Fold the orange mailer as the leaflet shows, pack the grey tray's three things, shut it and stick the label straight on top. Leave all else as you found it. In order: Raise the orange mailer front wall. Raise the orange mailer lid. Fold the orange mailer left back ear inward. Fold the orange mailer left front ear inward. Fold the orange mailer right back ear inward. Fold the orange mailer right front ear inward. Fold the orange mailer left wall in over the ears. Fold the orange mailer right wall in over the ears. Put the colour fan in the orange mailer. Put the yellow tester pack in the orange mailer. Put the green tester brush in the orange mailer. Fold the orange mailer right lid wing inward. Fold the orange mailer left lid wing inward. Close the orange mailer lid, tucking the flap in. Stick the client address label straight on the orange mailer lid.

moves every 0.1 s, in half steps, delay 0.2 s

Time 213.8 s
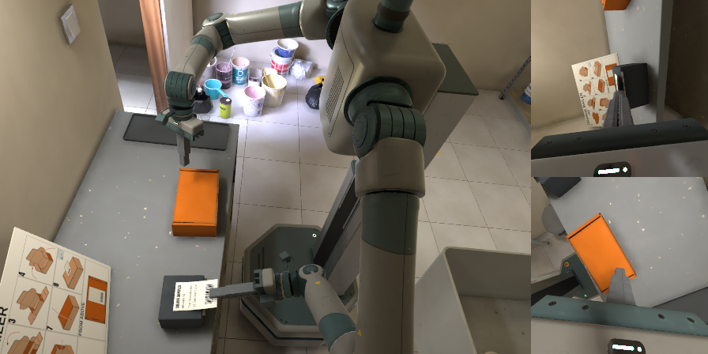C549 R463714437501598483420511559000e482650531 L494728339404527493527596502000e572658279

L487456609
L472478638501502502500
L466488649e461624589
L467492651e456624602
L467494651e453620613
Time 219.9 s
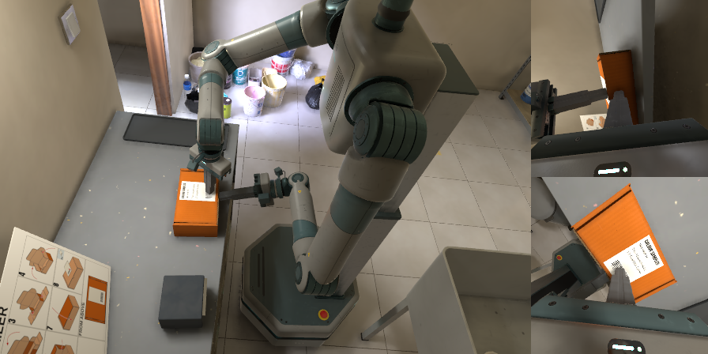C549 R484735428499600500420499560000e484663512 L492741428404527494527596502000e562710348

hold
R505470503 L526488489500500500520
R504436507501500498518 L556476477500500500540
R498404525 L581468469
R499394544500500500530 L587464467501500502529e544492464
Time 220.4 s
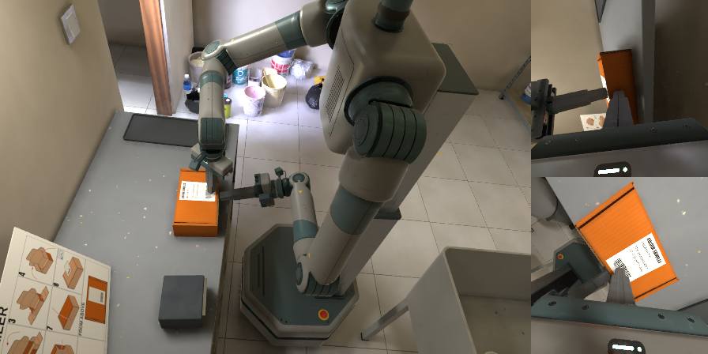C549 R485733428500600500420500560000e484664512 L494740427404528494528596502016e563710348

R498392563 L587466467
R494394574500500500520 L579468471
R494394580 L555478480
R495400578e493430570
R500430554
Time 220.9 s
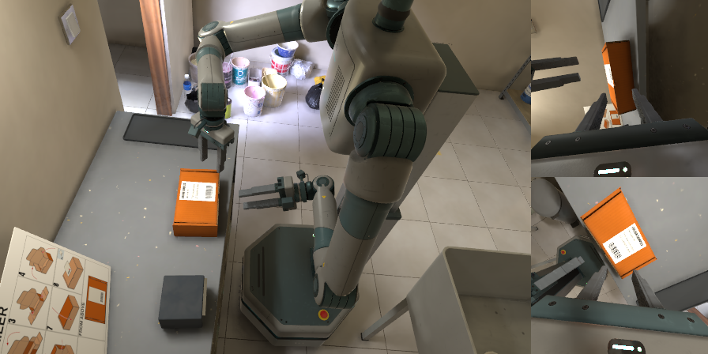C549 R484710439499600500420500560060e480652522 L511733420404528495528596502060e573708340

R501464527 L504498499
R502490508
hold
hold
hold
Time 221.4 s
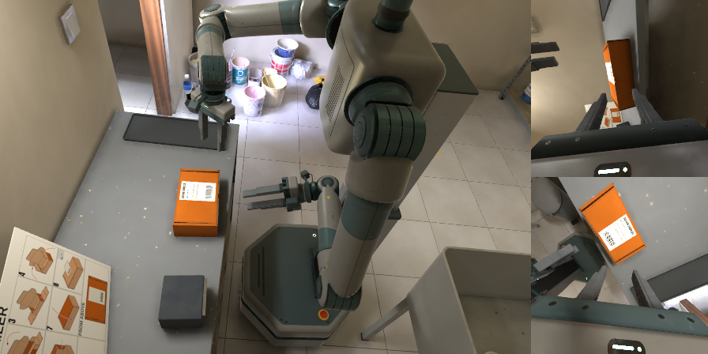C549 R484699448500600500420500560060e479643531 L513732419404527494527596502060e575708339

hold
hold
hold
hold
hold
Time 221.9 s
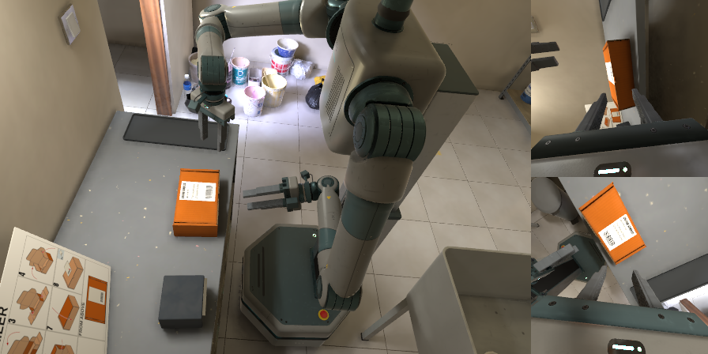C549 R484699448500600500420500560060e479643531 L513732419404527494527596502060e575708339

hold
hold
hold
hold
hold
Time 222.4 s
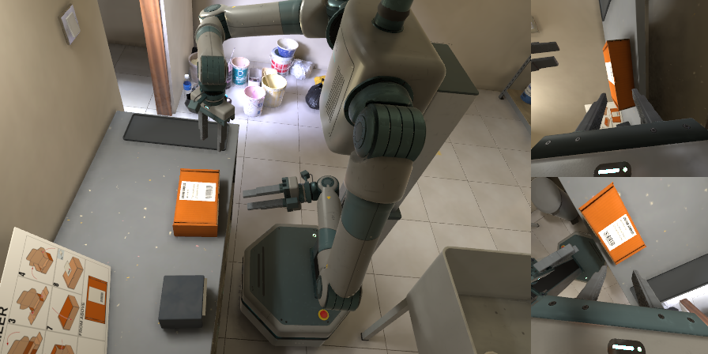C549 R484699448500600500420500560060e479643531 L513732419404527494527596502060e575708339

done
